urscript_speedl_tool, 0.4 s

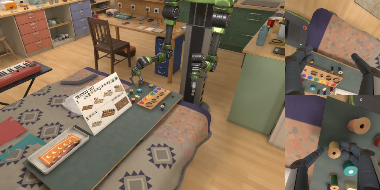R -66 1010 1678, 0 100 0, 97 0 -25, 44, tips 0 -31 146, 12 30 147, -12 30 146. L 372 865 1332, -1 100 -1, -25 -1 -97, 100, tips 0 59 146, 12 -58 146, -12 -58 146. Base. Camera 1042, -1 56 83, 100 1 0

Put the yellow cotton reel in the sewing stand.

speedl(in_tool([-0.002, 0.002, -0.002, 0.00, 0.00, 0.00]), a=5) # right
rq_move(167) # right
set_thumb([0.000, 0.000, 0.000]) # right
set_index([0.000, 0.000, 0.000]) # right
set_middle([0.000, 0.000, 0.000]) # right
speedl(in_tool([0.000, 0.000, 0.000, 0.00, 0.00, 0.00]), a=5) # left
rq_move(53) # left
set_thumb([0.000, 0.000, 0.000]) # left
set_index([0.000, 0.000, 0.000]) # left
set_middle([0.000, 0.000, 0.000]) # left
set_base([0.000, 0.000, 0.000])
